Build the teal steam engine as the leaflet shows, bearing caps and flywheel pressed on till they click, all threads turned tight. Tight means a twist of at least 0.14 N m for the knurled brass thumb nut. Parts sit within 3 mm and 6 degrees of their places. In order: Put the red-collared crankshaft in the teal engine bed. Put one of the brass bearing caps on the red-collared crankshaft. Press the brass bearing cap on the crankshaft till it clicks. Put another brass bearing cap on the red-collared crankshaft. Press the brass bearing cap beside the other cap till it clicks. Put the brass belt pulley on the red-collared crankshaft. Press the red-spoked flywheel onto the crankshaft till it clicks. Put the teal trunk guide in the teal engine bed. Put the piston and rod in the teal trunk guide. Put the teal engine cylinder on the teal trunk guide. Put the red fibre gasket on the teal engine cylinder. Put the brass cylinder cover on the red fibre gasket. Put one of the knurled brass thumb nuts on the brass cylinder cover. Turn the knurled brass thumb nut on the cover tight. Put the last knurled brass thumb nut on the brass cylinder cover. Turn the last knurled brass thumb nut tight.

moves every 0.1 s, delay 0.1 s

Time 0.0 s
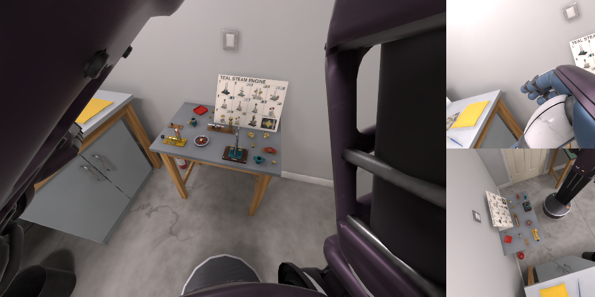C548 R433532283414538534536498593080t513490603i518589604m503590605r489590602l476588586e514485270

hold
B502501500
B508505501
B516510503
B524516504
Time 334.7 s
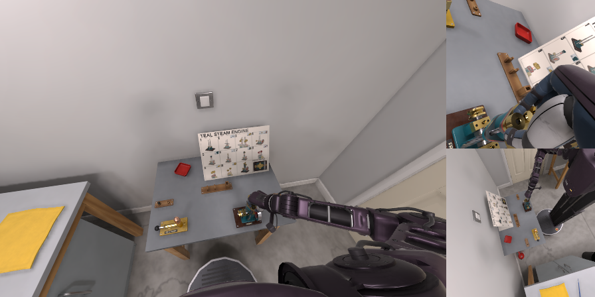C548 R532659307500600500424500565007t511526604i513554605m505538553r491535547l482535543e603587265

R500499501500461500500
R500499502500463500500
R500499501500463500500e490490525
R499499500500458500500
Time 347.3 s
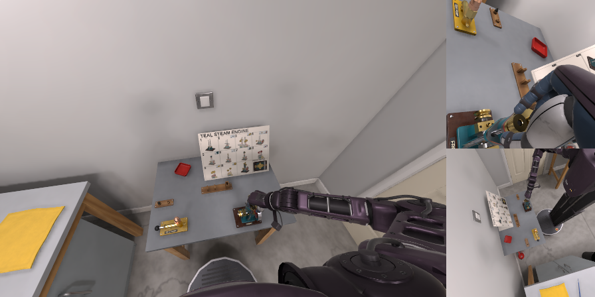C548 R532659307501600500413501550013t512521604i513557606m506536563r492534555l482533550e603582271

R500501501500465500500e491481530
R499499502500465500500
R499499501500465500500
R498499499499462500500
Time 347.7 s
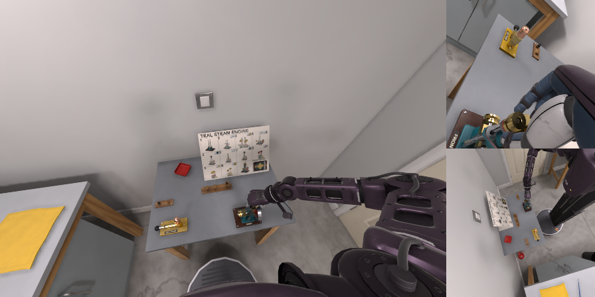C548 R532660307501600500400501504013t513521604i513557606m505536563r492534555l482533550e600576281

R498499498499453500500
R498499499500445501500
R498499500500441501500e469508530
R499499500500448500500
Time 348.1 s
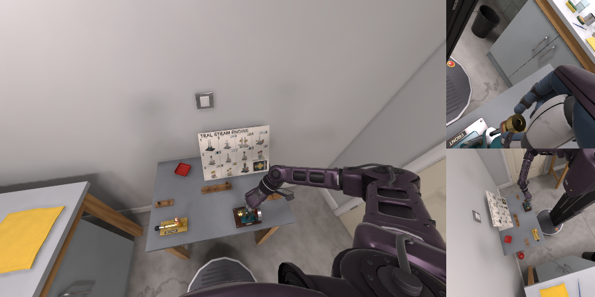C548 R532660307500600500420500440013t513521604i513557606m505536563r492534555l482533550e594579289

R499500500500470499500
hold
hold
R500500498500500499500
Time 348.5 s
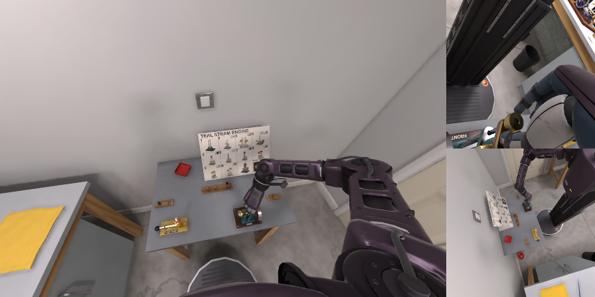C548 R532660307500600500447500415013t513521604i513558606m506536563r492534555l482533550e586580296

hold
Rt500505500i500493499
R499500500
Rt500505500i500494500
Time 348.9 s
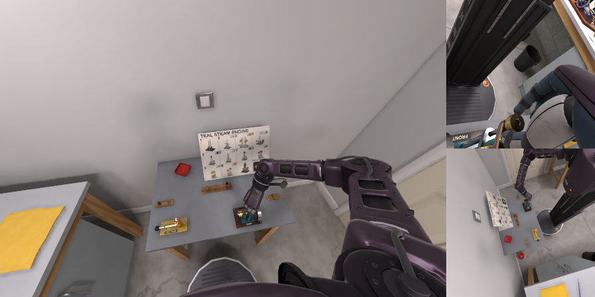C548 R532660307500600500447500415010t513523605i513555606m506536563r492534555l482533550e586580296

Ri500498500
Rt501512496i502489496m500500499r500500499l501500499
Rt503525490i505476489m500500497r500500497l500500498
R499500499500509500500t504532484i506470483l501500498
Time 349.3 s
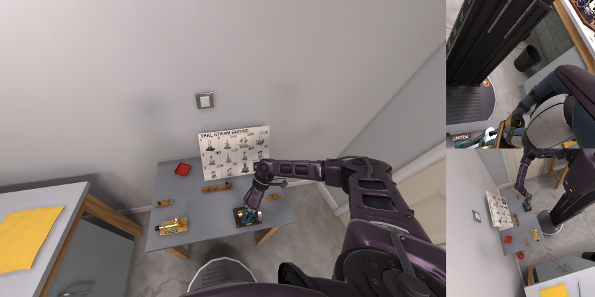C548 R532660307500600500447500415002t513528604i514549604m505537562r492534555l482533550e586580296

R498500499500530500500t504531484i507471483m500500497l501500498
R497499500501549500500i506474484m500500497r500500498l501500498
R496499502501558500500t499523488i504478487r500500498l500500498e530490472
R497498506501557500500t496508496i502488493m500500497r500500498l500500498e526486476
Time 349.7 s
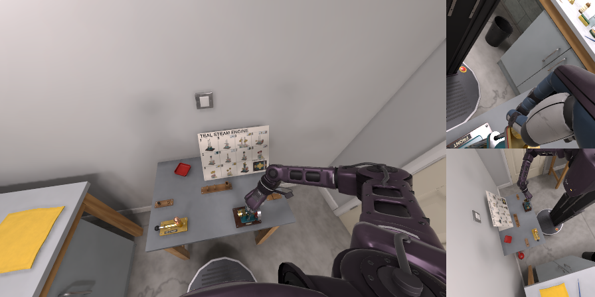C548 R532660306501600500415501447000t520542599i515540602m505537558r492534552l483533547e591580291

R497497506501549501500t495503499i501493497r500500498l500500498
R498497506501540501500t492487505i498510504m500500505r500500504l500500503
R497498506501537501500t492488505m500500505e512501481
R497498507501536501500t492489504m500500502l500500504e511512474
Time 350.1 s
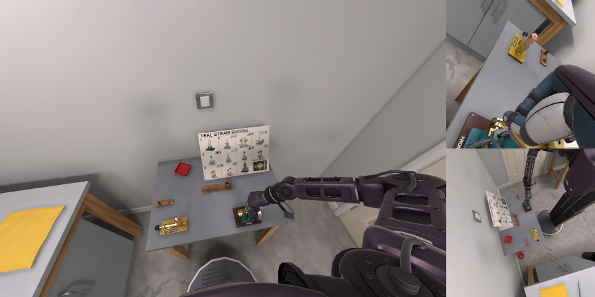C548 R532660306501600499400501509000t521537602i515541603m506536559r492534552l482533547e600575283

R496498507501536501500i498510503m500500502e509518470
R497498508501536500500t496499500i497511503r500500501
R498498509502528500500t498500500i497514504
Ri497515504
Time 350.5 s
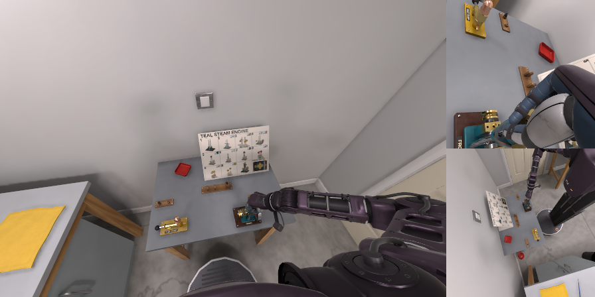C548 R531660305501600498416502555000t513529605i515541603m506536562r492534555l482533550e603582273

Ri496517504
R501499508501501500500i496518503
Ri496515502
Ri499503500
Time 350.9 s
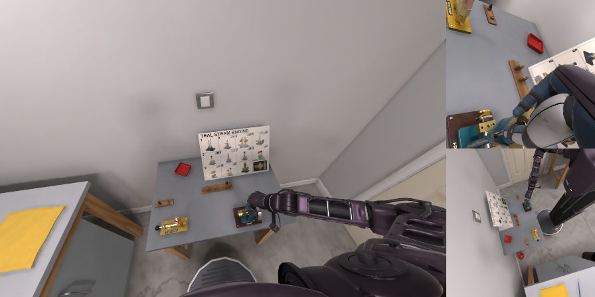C548 R531660306500600499420500560006t513528605i513556607m506537563r492534555l482533550e604584270

Ri500495499
Ri501492499
Ri501493499
hold
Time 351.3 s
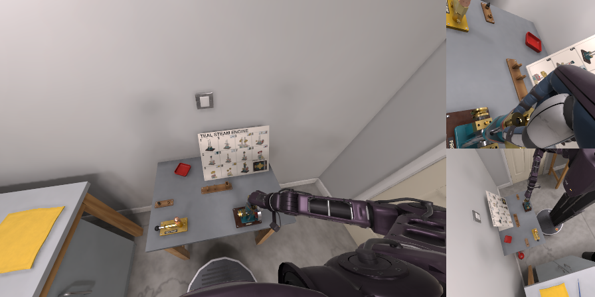C548 R532659307500600500420500560006t513527605i513554606m506537563r492534555l482533550e603583269

R499500500
hold
hold
hold
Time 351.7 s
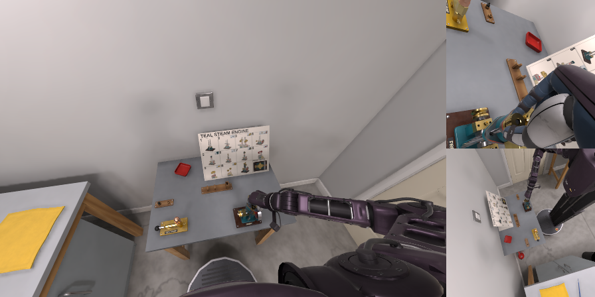C548 R532659307500600500420500560003t512528605i513551606m506537563r492534555l482533550e604583269

hold
Rt500500499
Rt500493500i500506500
Ri499507500
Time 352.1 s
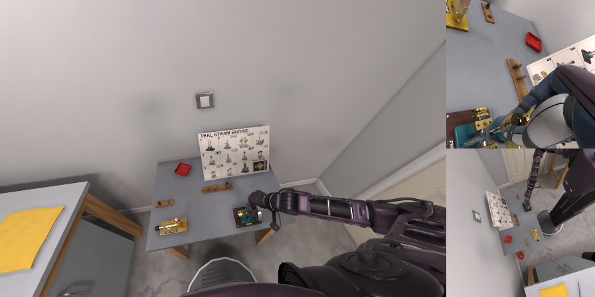C548 R532659307500600500420500560003t512528605i513551606m506537563r492534555l482533550e604583269

hold
Ri500502500
hold
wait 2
R499500499
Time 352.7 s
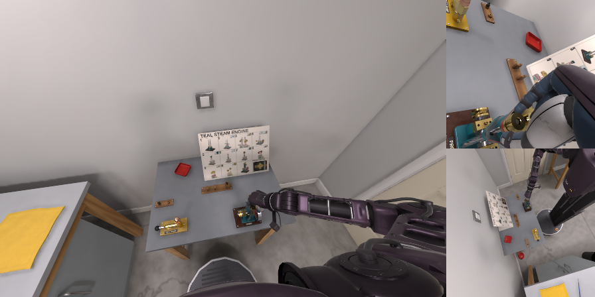C548 R532659307500600500420500560013t512521605i513558606m506536562r492534555l482533550e604583269

R499501499500491500500
R498501498500477500500
R499500499500467500500
R500500501500464500500
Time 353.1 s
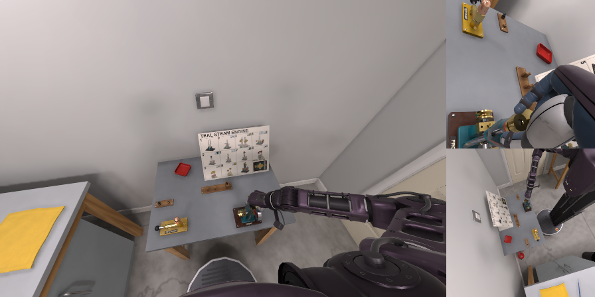C548 R531660306500600500410500543013t512521605i513557606m506536562r492534555l482533550e603581272

R500500502500466500500e490483529
R499499501500466500500
R499499500500465500500
R498499499500457500500
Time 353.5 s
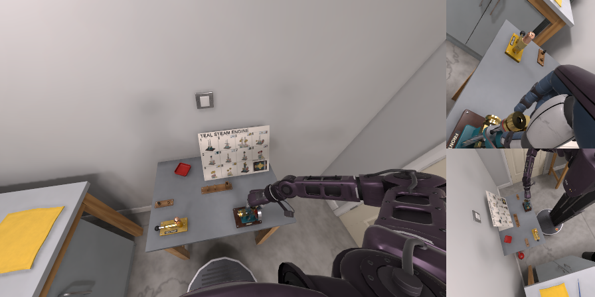C548 R532660307501600500400501496013t512521605i513557606m506536562r492534555l482533550e600575282

R498499499500447500500
R498499500500442500500e471508529
R498499500499443500500
R499500500499461499500
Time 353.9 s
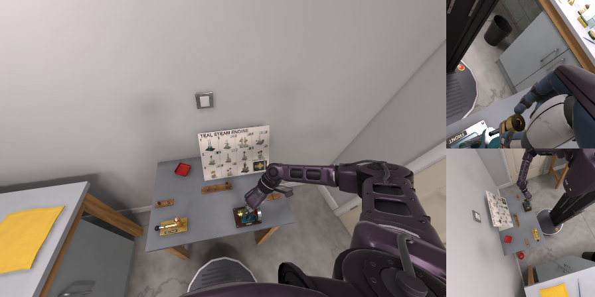C548 R532660307499600501428500431013t512521605i513557606m506536562r492534555l482533550e592578291

hold
R501500498501496499500
hold
hold
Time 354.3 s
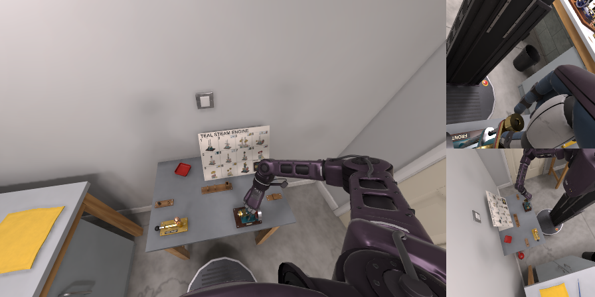C548 R532659307500600501447500415013t513521605i513557606m506536562r492534555l482533550e586579296

Rt500507500i500494500
R498500500
Ri500494500
Rt501510497i501490497m499500499l500500499
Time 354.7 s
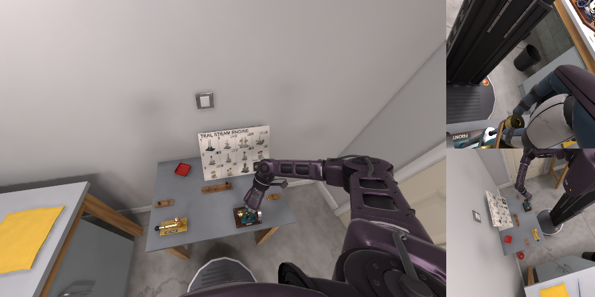C548 R532659307500600501447501415006t513526605i513553606m506536562r492534555l482533550e586579296

R499500499500503500500t502517494i503483494m500500497r500500497l500500498
R499500499500521500500t501513496i502488496
R498500499500543500500t500510497i501493498m500500497l501500498
R498500499500556500500t500506498i500497499m500500497r500500498l501500498e530492472
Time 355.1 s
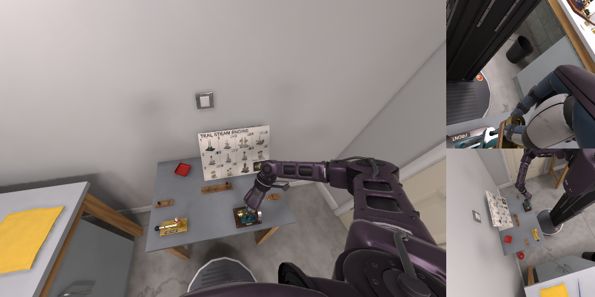C548 R532660306500600500432501426000t513529604i514547605m506537560r492534553l482533548e588579294

R498500500500558500500t500505499i499499500r500500498
R498500501500551501500t500504499m500500498l500500498
R498499502501542501500r500501499l500501499
R498500501500535500500t502504499i500497499
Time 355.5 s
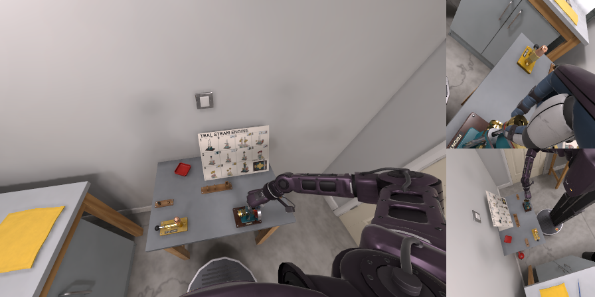C548 R532660307501600500400501492001t512529604i513549605m505537557r492534551l483533546e598576285

R498500500500534501500t501503499i500498499e510507479
R498500500500535501500t500502499m500500501r500500501l500500501
R499500499500536500500t500504500i500499500m500500502
R499499500500534500500t500503500r500500502l500499502
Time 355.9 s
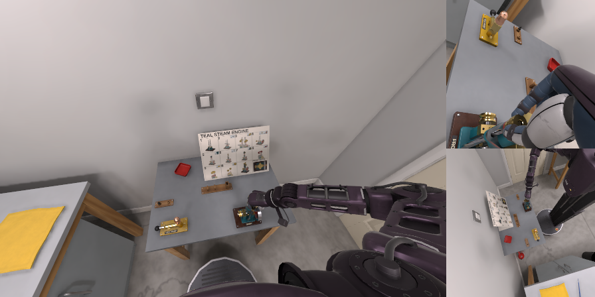C548 R531660306500600500408500539001t513529604i513549605m505537557r492535551l482534546e602578276

R500499501501522500500m500500502
R500500502
Rr500500501
Rm500500501
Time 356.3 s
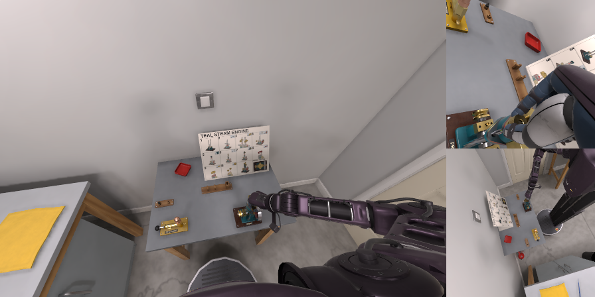C548 R532660306500600500421500561002t513529605i513550606m506537559r492534553l482533548e604583269

Rl500500501
Rt500501500i500499500
Rt500501500i500499500m500500499l500500499
Rt500498500i500502500l500500499
Rt499497499i499503499
Rt499493499i499507499m500500501l500500501
Rt499493499i499506499m500500502r500500501
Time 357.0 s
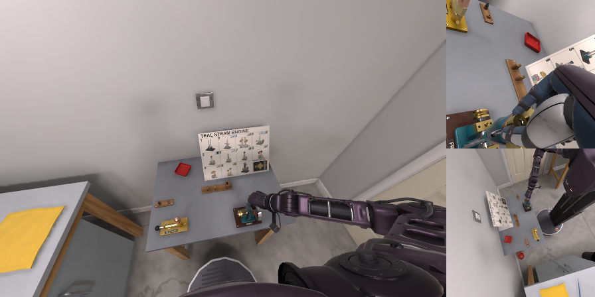C548 R532660307500600501421499561007t514526605i513554606m506537559r492534553l482533548e604583269

Rt499495499i499504499m500500503r500499502l500500502
Rt500499500i499500500
Rt500501500i500498500
hold
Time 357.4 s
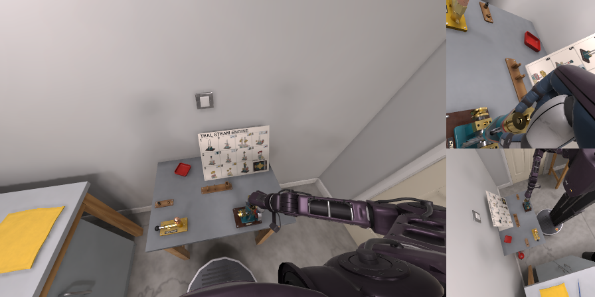C548 R532660307500600501421500561015t513520604i512559605m506536562r492534555l482533550e604583269

R499500500500491500500
R499500499499478500500
R499500500500469500500
R499500501500466500500
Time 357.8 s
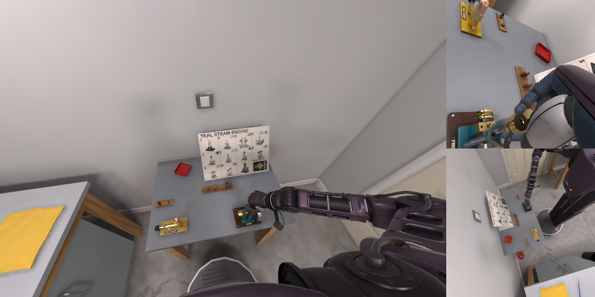C548 R532660306500600500411500545013t513521604i513557605m506536562r492533555l482533550e603581272

R500500501500466499500
R500499501500466499500
R499499500500465500500
R498499499500459500500
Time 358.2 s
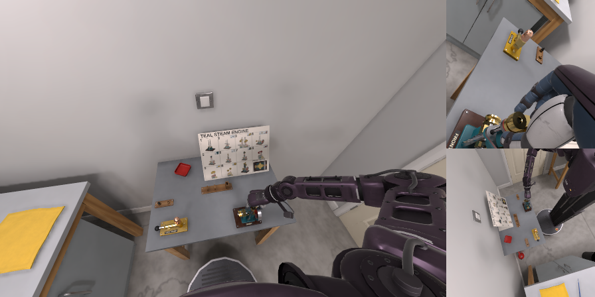C548 R532660307501600501400501499013t513521604i513557605m506536562r492533555l482533550e600575282

R498499499500449500500
R498499499499442500500e471510529
R498499500499441500500
R499500501500457499500
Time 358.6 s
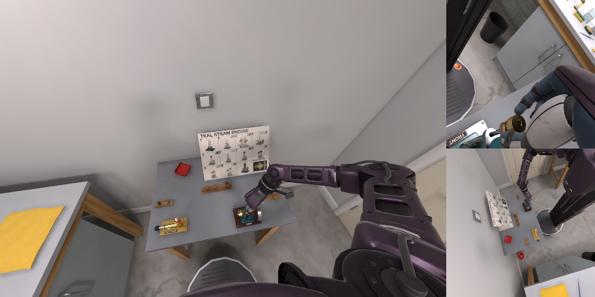C548 R532660307500600500425500434013t513521604i513557605m506536562r492533555l482533550e592578291

R499500499500478499500
R501500498
hold
hold
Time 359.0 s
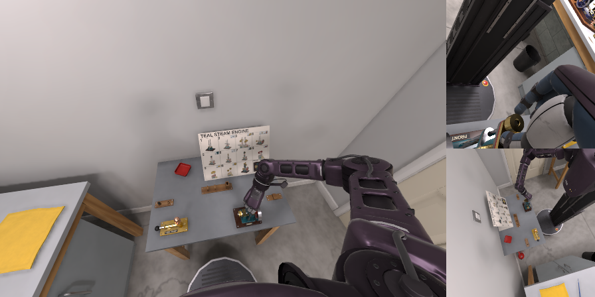C548 R532660306500600500447500415013t513521604i513557605m506537562r492533555l482533550e586579296

Rt500502500i500498500
Rt500504500i500496500
Rt500504500i500496500
Rt500504500i500495500
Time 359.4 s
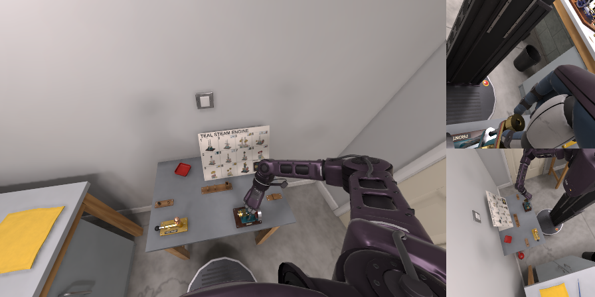C548 R532660306500600500447500415009t513523604i513555605m506537562r492533555l482533550e586579296

Rt500504500
Rt500507498i501492498
Rt501516495i503484494m500500497r500500498l500500498
Rt501516495i503485494l501500498
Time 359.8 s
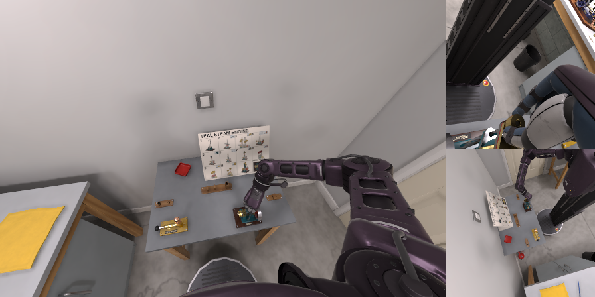C548 R532660306500600500447500415003t513527604i513550605m506537562r492533555l482533550e586579296

R498500500500501500500t501516494i502485494r500500497
R498499500500517500500t501517493i502484493m500500497l501501498
R498499500500539500500t501519492i503484492r500500498l500500498e522494482
R498499500501554500500t502521491i504482491m500500497r500500498l500500498
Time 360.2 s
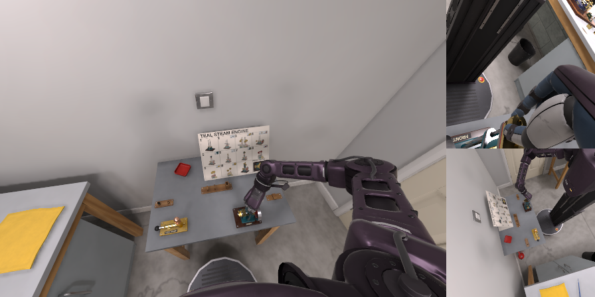C548 R532660306500600500434500424000t513529604i514547604m506537558r492533552l483534547e587579295

R497499500501559500500t504523490i504481490m500500497r500500498l500500498
R496499502501553501500t505522490i504482491r500500498
R497498505501544501500t500517492i503483492m500500498r500500498l500500498
R498498506501536501500t497507497i502487494m500500498r500501498
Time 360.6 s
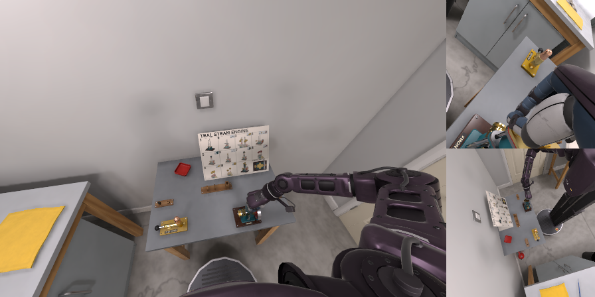C548 R532660306501600500401501488000t518541599i514543602m506537555r492533550l482534545e598576286

R498498506501534501500t496502500i501491497m500501498l500501498
R498499505500535501500t495500501i500495498e511513473
R498499505501536501500t494498502i499497499r499501499
R500499507501536500500t493490503i498508502m500499507r500499505l500499505
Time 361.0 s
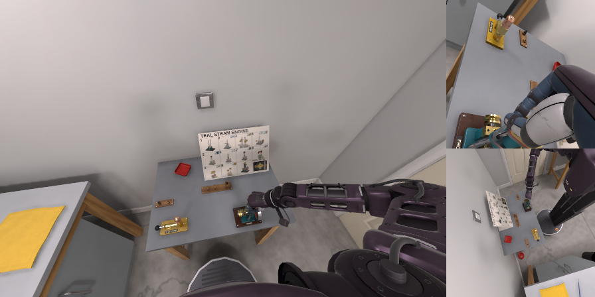C548 R531660305500600499407501536000t519537602i515542603m506538553r492534548l482534543e602577279

R500499508502526500500i498508502
R501499508502513500500
Ri498510503m499500504r500500502
R502499508501501500500i498511503r500500502l500500501
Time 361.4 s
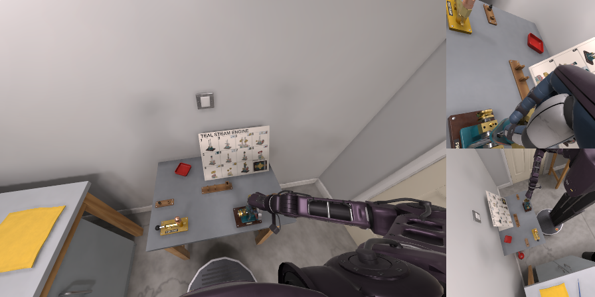C548 R532660306500600500420500561000t513529604i515543603m506536560r492533553l482533548e604584270

Ri497513503l500500501
Rt500493500i496522502l500500501
Ri495524502r499501501l500500502
Ri495523501
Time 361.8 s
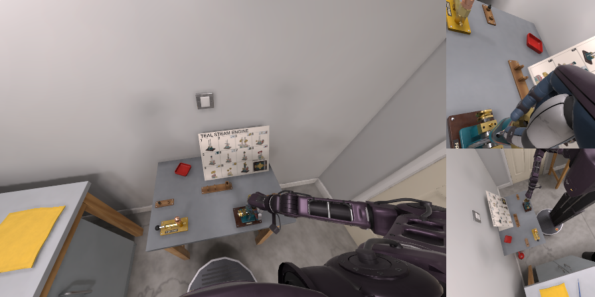C548 R531660306499600500421500561005t512525604i514551605m505536562r492533555l482533549e604584270

Ri498508500
Ri500495500
Ri501490500
R498500499500495499500i501491500
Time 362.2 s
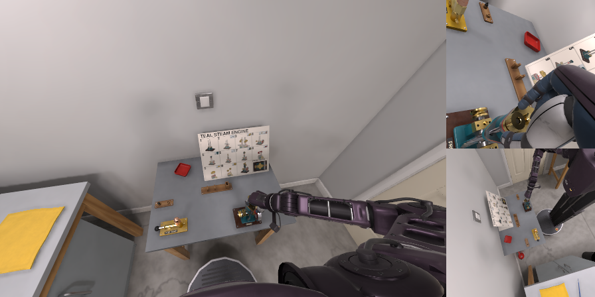C548 R532660307500600500421499561016t512521604i511564606m505536562r491534555l482533551e604583269

R499500499500482499500
R499500500499471500500
R499500501499466500500i500499500
R500500501500466500500
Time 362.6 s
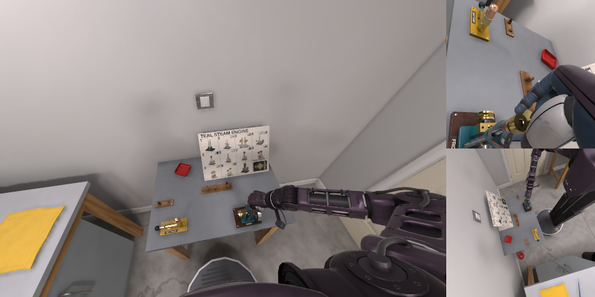C548 R532660306500600500407500537013t512521604i512557606m505536562r491534555l482533551e603580274

R500499501501467500500e490486525
R499499500500467500500
R498499500500462500500
R498499499499453500500
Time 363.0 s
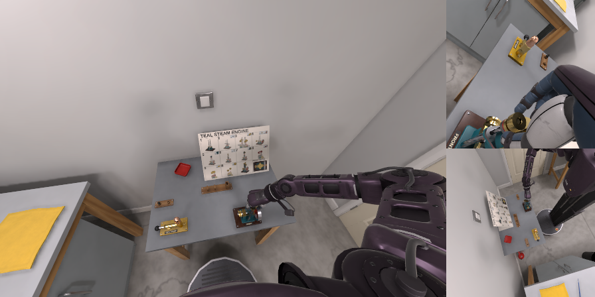C548 R532660307501600500400501492013t512521604i512557606m505536562r491534555l482533551e599574284

R498499500500444500500
R498499500500442500500e469507530
R498499500500450500500
R499500500500470499500
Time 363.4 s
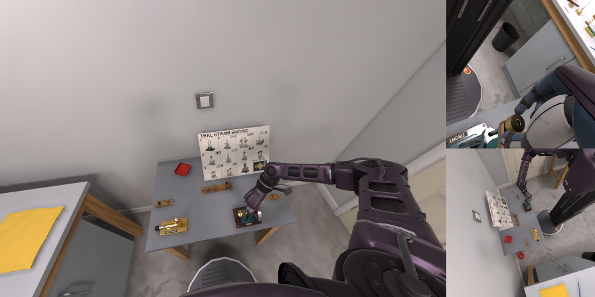C548 R532660306499600501433500426013t512521604i512557606m505536562r491534555l482533551e590578293

hold
hold
hold
hold
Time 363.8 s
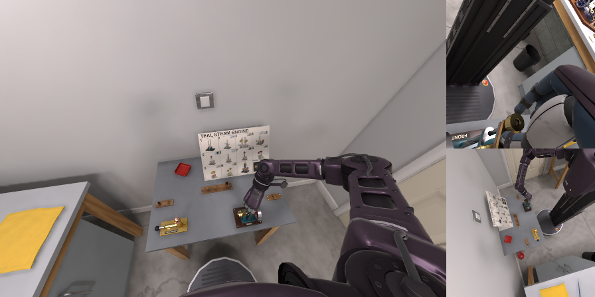C548 R532660307500600500447500415013t512521604i513558606m505536562r491534555l482533551e586578297

Rt500504501i500493500
hold
Rt500504500
R500500499t500504499i500494499
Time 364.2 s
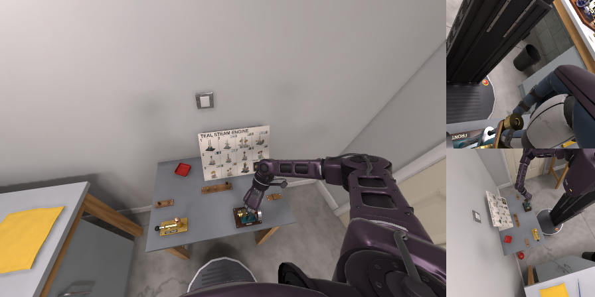C548 R532660307500600501447500415008t513524605i513553606m505536562r491534555l482533551e586578297

Rt501518494i503482493m500500498r500500498l501500498
Rt503527488i505473486m500500497
R499500499500508500500t503524490i505475488r500500498
R499500499500530500500t502521492i504479490m500500497r500500498l501500498
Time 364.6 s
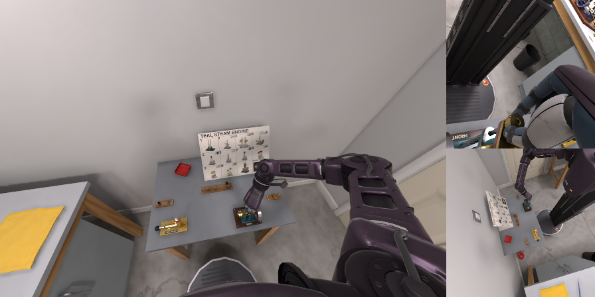C548 R532660307500600501446500416001t513528604i514548605m505537560r491534554l482533549e586578297

R500499499500549500500t502519492i503481491r500500498
R501500498500558500500t502517494i503484493m500500497r500500498l500500498e530491472
R501500499500556500500t504512496i501488495r500500498l500500498
R500499500501547500500t508508498i501492497m500500497r500500498l500500498
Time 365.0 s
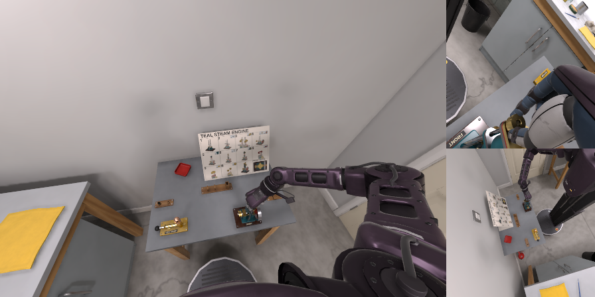C548 R532660307501600500406501467000t507529603i514546605m505537557r491534552l482533547e595577289

R499499501501537500500t508505499i501494498r500500498
R499499501500534501500t510504500i501496499r500501498l500501498
R498500501500533501500t505504499i500497499l500501499e511511476
R498500502501535501500t501503499m500500502r500501500l500501500
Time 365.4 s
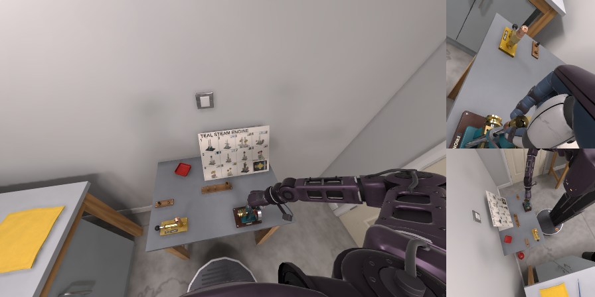C548 R532660306501600499402501518001t512528604i515547605m505537555r491535549l482534545e600574283

R499500503501537500500t501503500i499499500r500500502l500500502
R500499505501532500500t500503500i499498500m500500503
R501499506502519500500t501507498i500494498m500500501r500500501
Rt501505499i500496499m500500499r500500499l500500499
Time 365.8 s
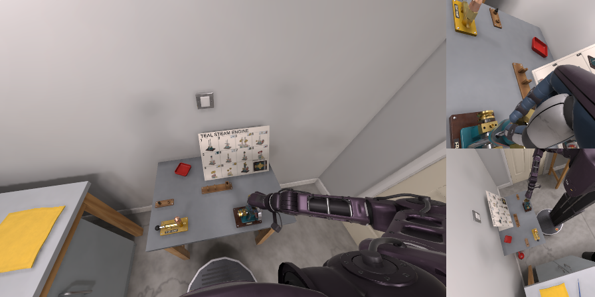C548 R531660306500600499419501559000t513530604i515544605m505537557r492535551l482534546e604582272

Rt500503499i500498499
Rt499501500i499500500
Rt499501500m500500501r500500501l501500501
Ri499500500m500500501r500500501l500500501
Rt500499500i500501500
Rt500497500i500503500r500500499
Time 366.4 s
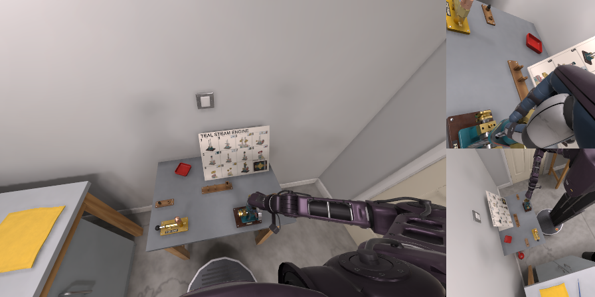C548 R531660306499600500421500561000t513531604i515543604m505537557r492535551l482534546e604583270

Rt500495500i499505500m500500499l500500499
Rt499491500i498513501m500500502r500500501l500500501
Rt499493500i497515501m500500504r500499503
Ri497517501m500500505r500498503
